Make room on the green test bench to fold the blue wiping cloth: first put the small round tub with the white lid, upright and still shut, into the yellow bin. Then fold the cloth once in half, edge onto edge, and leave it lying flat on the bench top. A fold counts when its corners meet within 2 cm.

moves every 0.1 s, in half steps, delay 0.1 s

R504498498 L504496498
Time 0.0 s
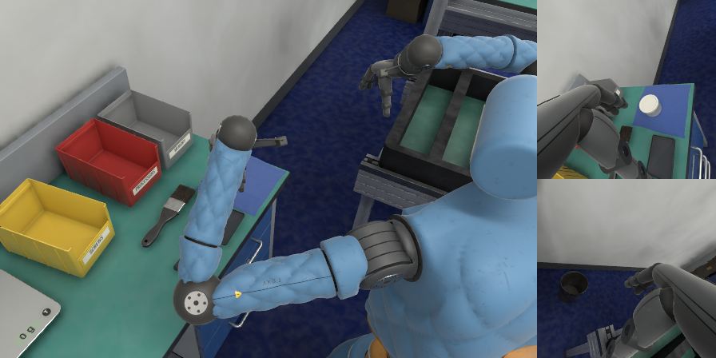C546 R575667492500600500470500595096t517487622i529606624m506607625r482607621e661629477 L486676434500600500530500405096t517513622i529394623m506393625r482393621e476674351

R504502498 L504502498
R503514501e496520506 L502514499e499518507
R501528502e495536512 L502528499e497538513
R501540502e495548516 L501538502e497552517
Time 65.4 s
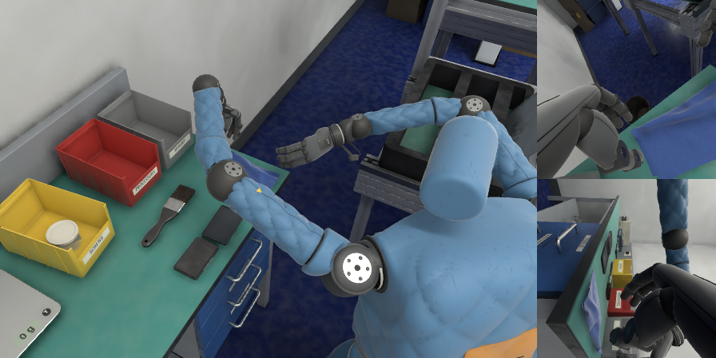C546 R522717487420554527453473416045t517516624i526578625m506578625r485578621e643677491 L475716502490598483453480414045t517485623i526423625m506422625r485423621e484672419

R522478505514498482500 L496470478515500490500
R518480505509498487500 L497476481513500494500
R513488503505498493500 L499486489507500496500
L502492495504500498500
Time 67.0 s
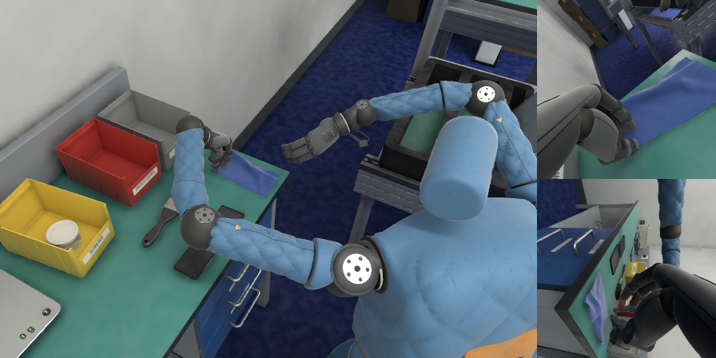C546 R526713488427561531452487413045t517516624i526578625m506578625r485578621e642660484 L472729487498600496452496413011t517467623i525440625m506439625r486439621e472681394

L504510498t501495499i500503499m500502499
Lt501491497i500505498m500503499
Lt500502501i500498500m500499500
Lm500498501
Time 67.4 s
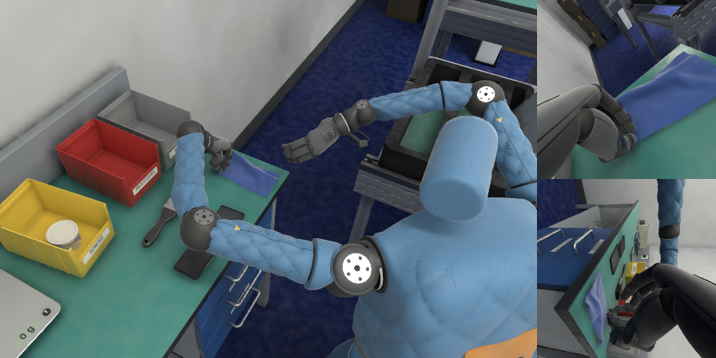C546 R526713488427561531452487413045t517516624i526578625m506578625r485578621e642660484 L472732487498600496452496413000t518459621i524445623m506442623r486439621e472682394

hold
Li500498501
L504498498
L504500498
hold
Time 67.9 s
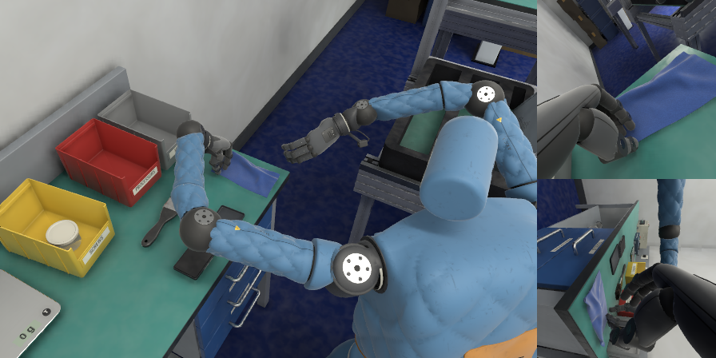C546 R526713488427561531452487413045t517516624i526578625m506578625r485578621e642660484 L472732487498600496452496413010t517466623i525440625m506440624r486439621e472682394

L502500499
L502500499
hold
hold
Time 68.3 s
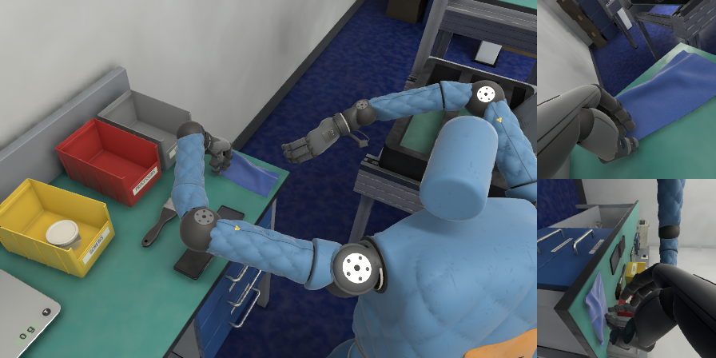C546 R526713488427561531452487413045t517516624i526578625m506578625r485578621e642660484 L472733487498600496452496413010t517466623i525440625m506440624r486439621e472683394

hold
L503498496
hold
L502500499
L502500499
hold
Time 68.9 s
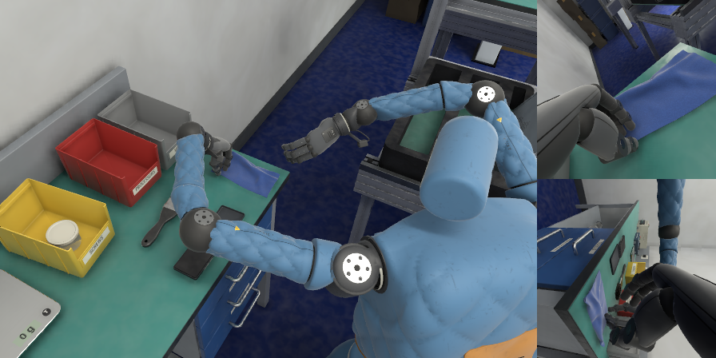C546 R526713488427561531452487413045t517516624i526578625m506578625r485578621e642660484 L472733487498600496452496413010t517466623i525440625m506440624r486439621e472683394

L501500497500500500500
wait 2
L500500500
L498498505m500499501
L498498510
L496498511
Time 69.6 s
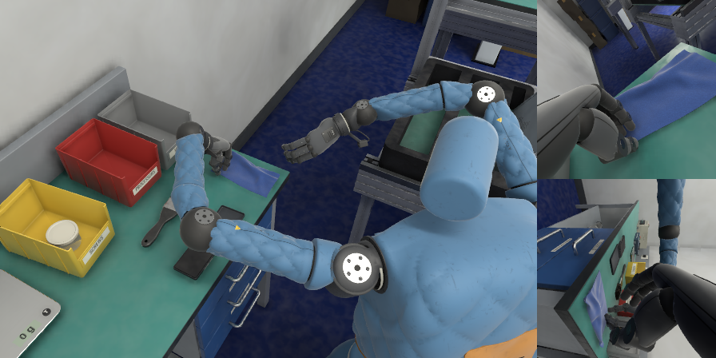C546 R526713488427561531452487413045t517516624i526578625m506578625r485578621e642660484 L471733487498600496452496413009t517466623i525440625m506440624r486439621e472683395

L496498511
L498498510
L499498507
hold
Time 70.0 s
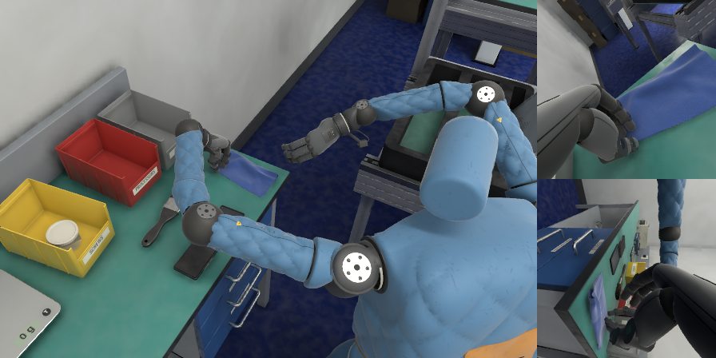C546 R526713488427561531452487413045t517516624i526578625m506578625r485578621e642660484 L470733490498600496452496413009t517466623i525441624m506441625r486439621e472682398

Lm500498500
hold
hold
L502482499
L503464501i500498501m500499501
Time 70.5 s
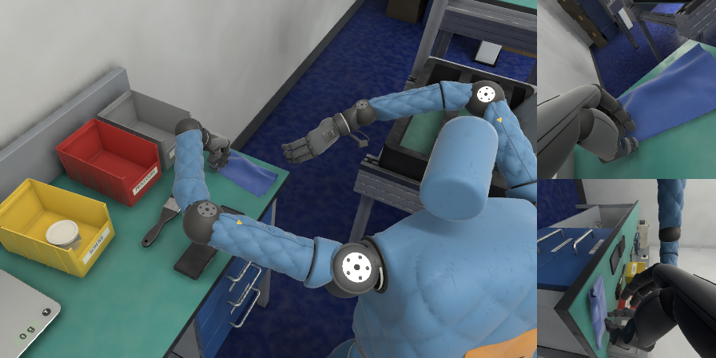C546 R526713488427561531452487413045t517516624i526578625m506578625r485578621e642660484 L470733491498600496452496413010t517466623i525440625m506439624r486439621e473682398

L509442505502500499500i500499500
L512430507m500501500
L518428509i500501499
L525434510i500501500
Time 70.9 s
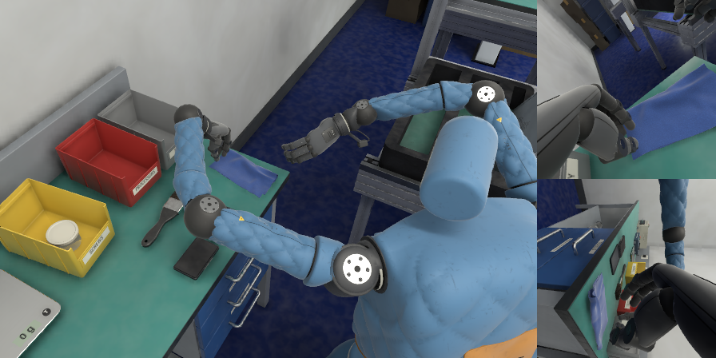C546 R526713488427561531452487413045t517516624i526578625m506578625r485578621e642660484 L471721492499600497452497413011t517466623i525439625m506439625r486439621e474679399

L525448510502500499500
L520462510
L512480505
L504492500
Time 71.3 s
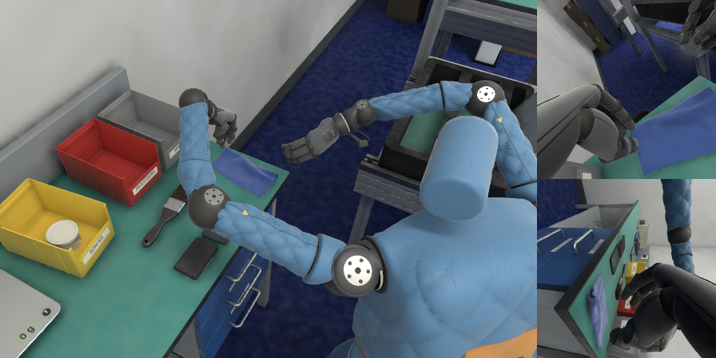C546 R526713488427561531452487413045t517516624i526578625m506578625r485578621e642660484 L475711495499600498451498413010t517466623i525440625m506439625r486439621e476674402

hold
hold
L514504487
L523512475
L530518461499500503500
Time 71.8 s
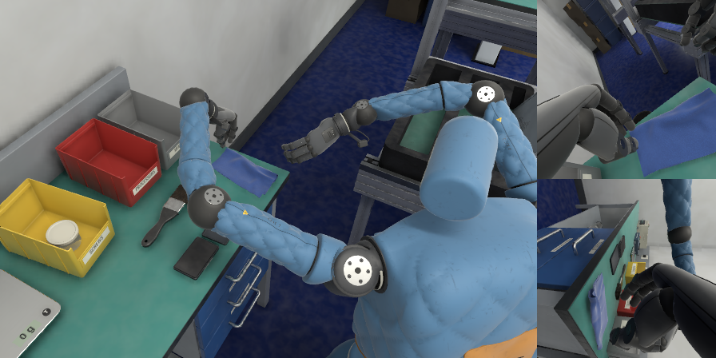C546 R526713488427561531452487413045t517516624i526578625m506578625r485578621e642660484 L476712494499600498452498413010t517466623i525440625m506439625r486439621e475674401

L536522451
L539526448
L538528450
L537530453
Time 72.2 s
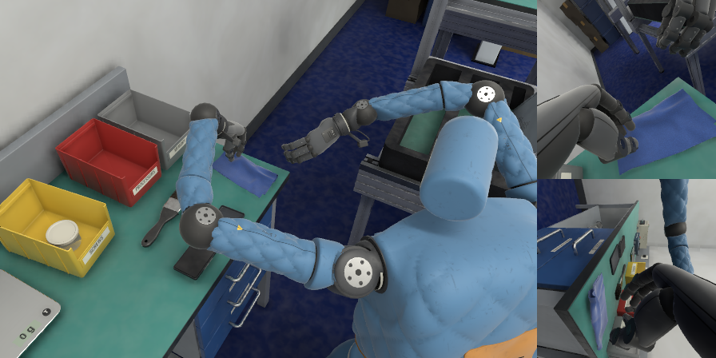C546 R526713488427561531452487413045t517516624i526578625m506578625r485578621e642660484 L483717485498600497452497413010t517466623i525440625m506440625r486439621e472677390

L537532457
L530540465
L521546474497500499500
L511540486
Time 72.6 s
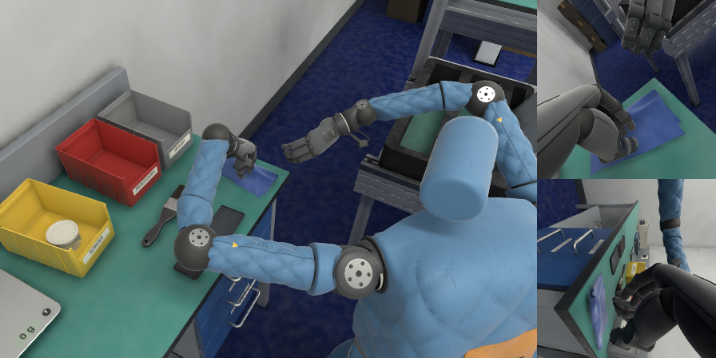C546 R526713488427561531452487413045t517516624i526578625m506578625r485578621e642660484 L490725476498600497452497413010t517466623i525440625m506440625r486439621e470682381

L505528496
L504512498
hold
hold
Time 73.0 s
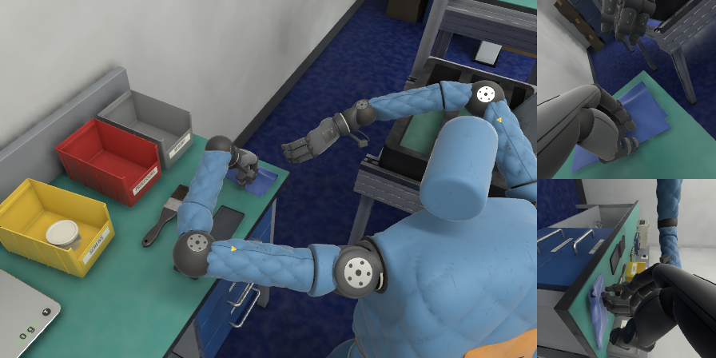C546 R526713488427561531452487413045t517516624i526578625m506578625r485578621e642660484 L491732474498600496452496413010t517466623i525440625m506440625r486439621e470684380

L502496499
L502498499
L502500499
hold
L504500498
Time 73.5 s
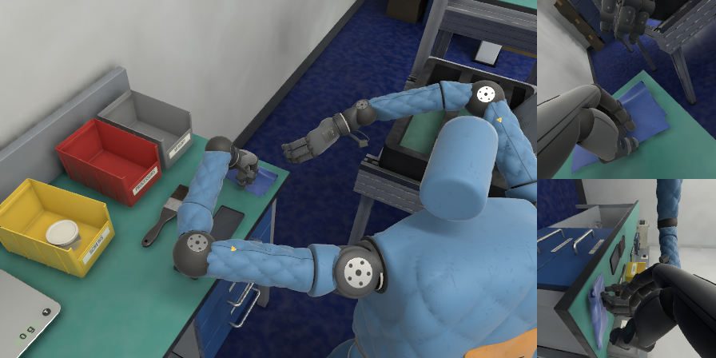C546 R526713488427561531452487413045t517516624i526578625m506578625r485578621e642660484 L491733474498600496452496413010t517466623i525441625m506440625r486439621e470684380

L503502496
L501502497i500499500
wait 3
L504500498
L505500502
L509500505
L509498505i500498501
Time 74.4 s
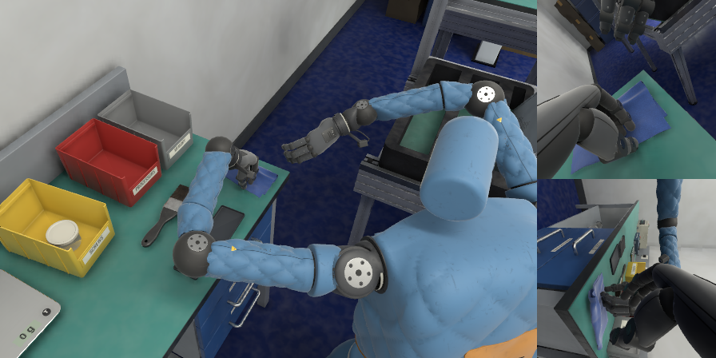C546 R526713488427561531452487413045t517516624i526578625m506578625r485578621e642660484 L491733474498600497452496413009t517466623i525441624m506441624r486439621e470684380

L509498505i500497501
L509498505
L508500503
hold
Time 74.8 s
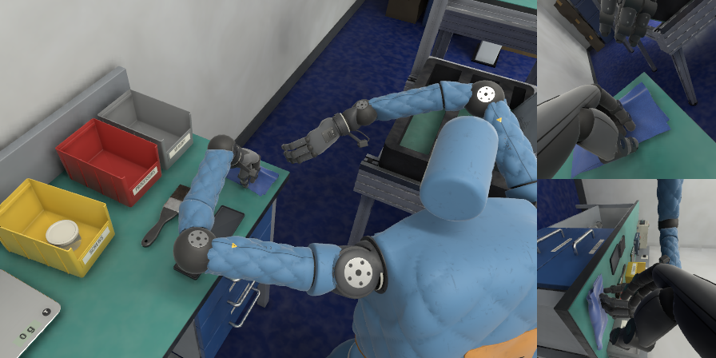C546 R526713488427561531452487413045t517516624i526578625m506578625r485578621e642660484 L493733476498600496452496413009t517467623i525441624m506441624r486439621e470683382

Li500497501
Lm500498500
Li500496501
L502488499
L501468497m500499501
L495446503503500501500i500499500m500501500
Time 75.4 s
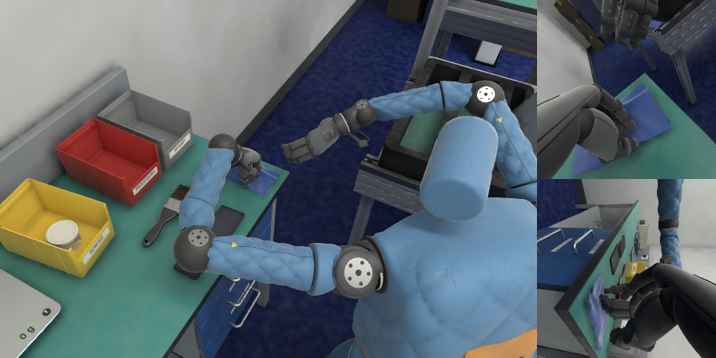C546 R526713488427561531452487413045t517516624i526578625m506578625r485578621e642660484 L493732476498600496452496413011t517467623i525438625m506439624r486439621e470683382

L485432510i500502500m500501500
L471430519502500499500
L460440531502500499500
L453448536502500499500
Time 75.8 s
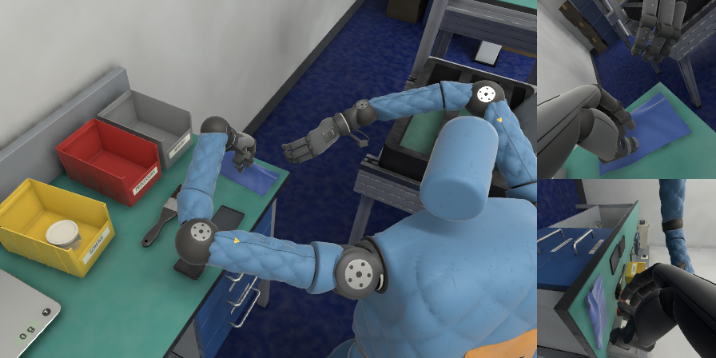C546 R526713488427561531452487413045t517516624i526578625m506578625r485578621e642660484 L488718479499600498452497412010t517467623i525439625m506440625r486439621e471679384

L452452539502500499500
L459458534504500500500
L469470524
L482480513
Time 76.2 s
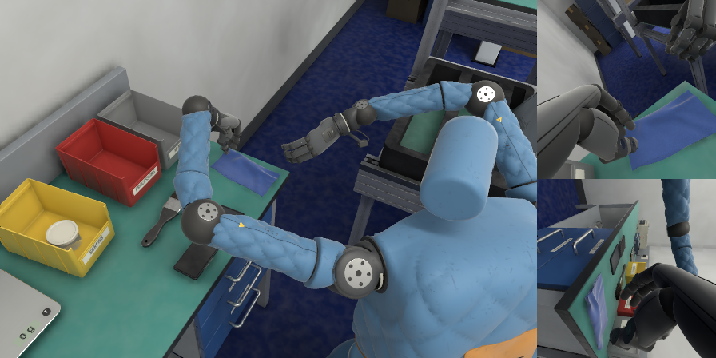C546 R526713488427561531452487413045t517516624i526578625m506578625r485578621e642660484 L478709488500600500452500413010t517467623i525439625m506440625r486439621e473674392

hold
L502494499500500500500
hold
hold
R513490498501500497500t500495500i500505500m500505500r500505500 L506488490500498500500t500506500i500495499m500495500r500495500
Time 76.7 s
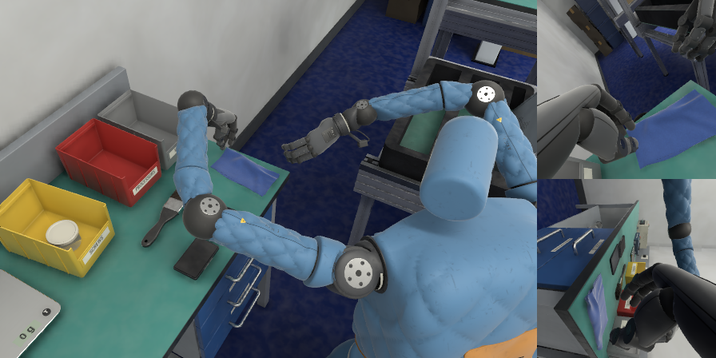C546 R526713488427561531452487413045t517516624i526578625m506578625r485578621e642660484 L476708489500600500451500413010t517467623i525439625m506440625r486439621e474673395

R523484497500500496500t500489500i501511500m500511500r499510500 L511474481500496500500t500511500i501489499m500489500r499491500
R530478497502500495500t500484500i501515500m500515500r499515500 L513460471501492502500t500515500i501485500m500486500r499489500
R533476499501500493500t500483500i501515500m500516500r499515500 L514452469501490502500t500517500i502483500m500483500r499486500
R532476498501500493500t500483498i501515499m500517499r499514500 L514450469500490500500t500518500i502483500m500483500r498482500
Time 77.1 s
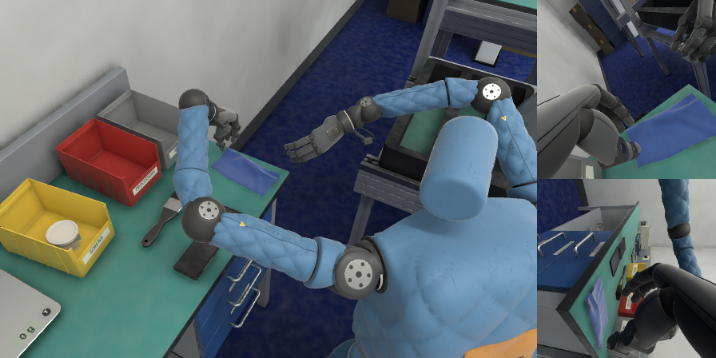C546 R530711488429563531452489413066t517506624i527588625m506589625r484588621e645655482 L477703486499600500454500411031t517477624i526429624m506429625r485431621e474672391

R530476497501500493500t500488498i501510499m500513500r499512500 L515454472500492500500t500518500i502483500m500482500r499484501
R526480498i501507498r499509500 L515464477500492500500t500518500i502483500m500483500r498481500
R521484497500500496500t500497499m500503500 L514474482t500517499i501487500m500483500r498482500
R514492497 L510484488t500513498i501490500m500486500r499484499
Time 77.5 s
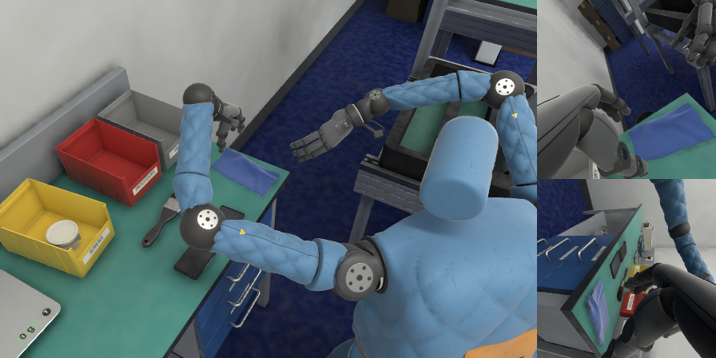C546 R535707488432566532451492413096t516489622i529604624m506606625r482604621e649649479 L480695480499600501460500408071t517497624i528409625m506409625r484412622e474670386

L506492495500498500500i501494499
Li500496499
hold
hold
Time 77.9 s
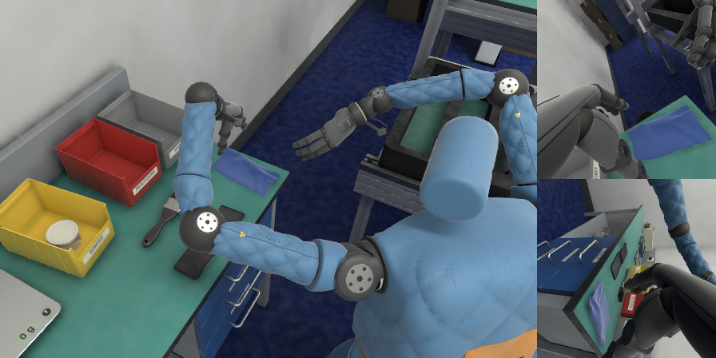C546 R537706488433567532451492413096t516487622i529602625m506607625r482607621e650647478 L481693478499600500462500407096t517512622i529397624m506393625r482394621e474670385

hold
hold
hold
hold
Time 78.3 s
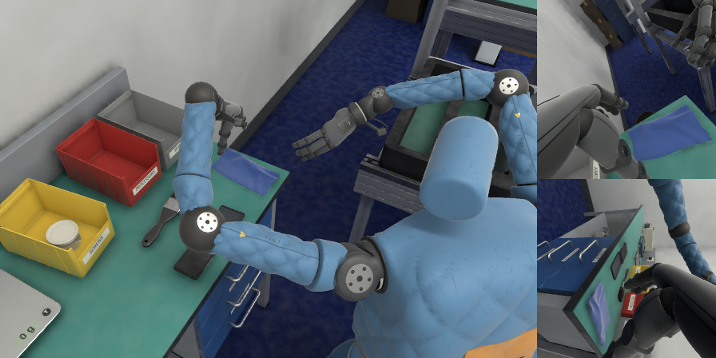C546 R537705487433567532451492413096t516487622i529602625m506607625r482607621e649647478 L481693478499600500462500407096t517512622i529394624m506393625r482393621e474669385

hold
hold
hold
hold
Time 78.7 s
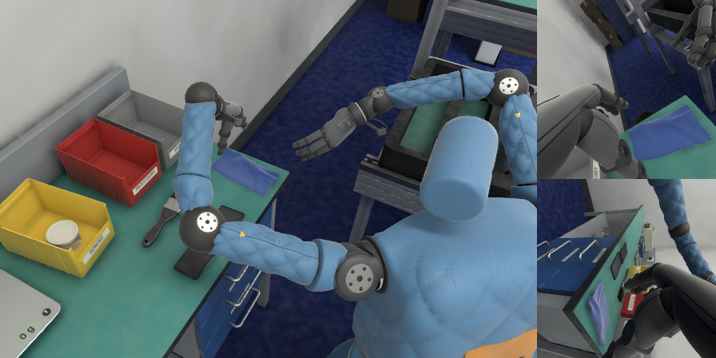C546 R537705487433567532451492413096t516487622i529602625m506607625r482607621e649647478 L481693479499600500462500408096t517512622i529394624m506393625r482393621e474669385

hold
hold
hold
hold
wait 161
done
